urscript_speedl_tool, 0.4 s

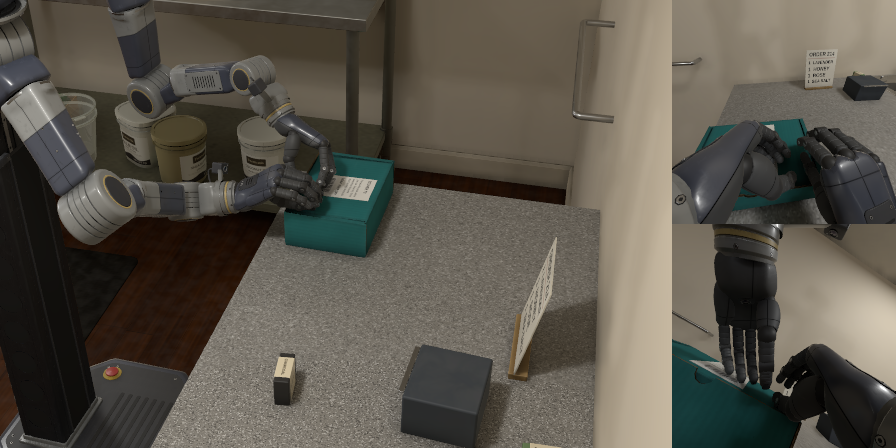R -44 936 1433, 89 45 -5, 44 -89 -11, 13, tips 16 34 124, 21 61 126, 4 62 125, -13 63 121, -28 64 110. L -55 932 1476, -4 81 -58, -99 3 10, 20, tips 15 -29 124, 21 -64 125, 4 -64 125, -13 -69 122, -28 -67 109. Base. Camera 1031, 0 57 82, 100 0 0

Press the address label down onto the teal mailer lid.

speedl(in_tool([0.000, 0.063, -0.033, 0.00, 0.00, 0.00]), a=5) # right
rq_move(65) # right
set_thumb([0.002, -0.053, -0.012]) # right
set_index([0.000, 0.045, 0.000]) # right
set_middle([0.000, 0.042, 0.003]) # right
set_ring([0.000, 0.042, 0.000]) # right
set_little([0.000, 0.035, 0.000]) # right
speedl(in_tool([0.039, -0.005, -0.064, 0.00, 0.00, 0.00]), a=5) # left
rq_move(126) # left
set_thumb([0.000, 0.038, 0.000]) # left
set_index([0.000, -0.038, 0.000]) # left
set_middle([0.001, -0.039, 0.000]) # left
set_ring([-0.004, -0.017, -0.001]) # left
set_little([0.000, -0.038, 0.000]) # left
set_base([0.000, 0.000, 0.000])
